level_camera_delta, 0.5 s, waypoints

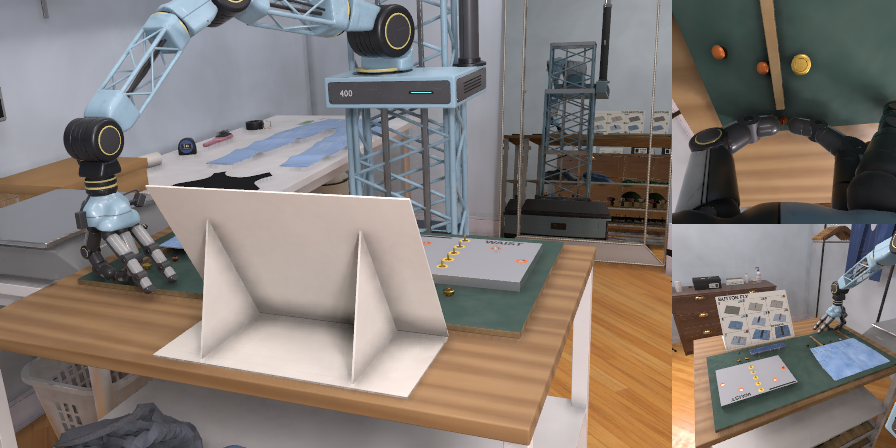R -469 504 1392, 0 100 0, 83 0 -55, 9, tips 0 -17 158, 30 125 157, 0 15 160, -30 124 157. Base. Camera 520, -2 29 96, 100 7 0

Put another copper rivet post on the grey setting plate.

R500483501500500500492t500504498i500495504m500492497r500496504 B500500500
